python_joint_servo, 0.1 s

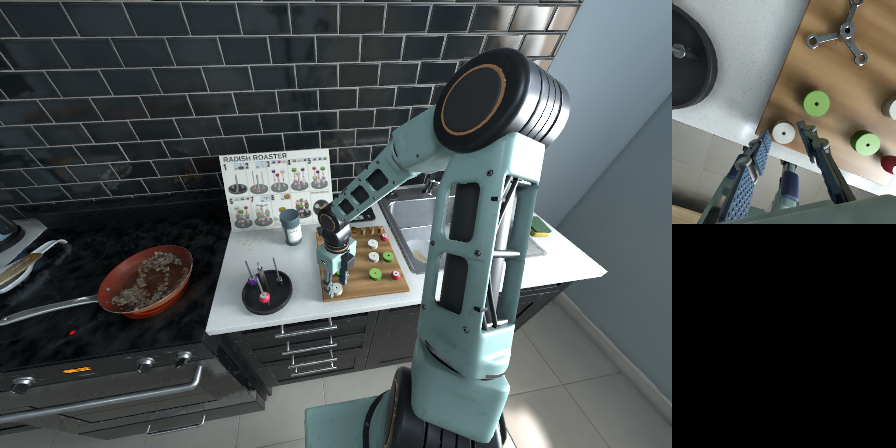R joints 27 32 42 125 -38 36 4, 413 62 44, 0 0 -100, 62 -78 0, 48. Torso joints 441. Base. Camera 3 123 670, 74 -11 -67, -14 -99 0
arm.servo_j([0.468, 0.563, 0.731, 2.184, -0.656, 0.621, 0.066])
arm.gripper.move(0.048)
torso.move(0.441)
base.move(0.000, 0.000, 0.000)

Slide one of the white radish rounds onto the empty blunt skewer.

arm.servo_j([0.447, 0.577, 0.706, 2.189, -0.679, 0.598, 0.087])
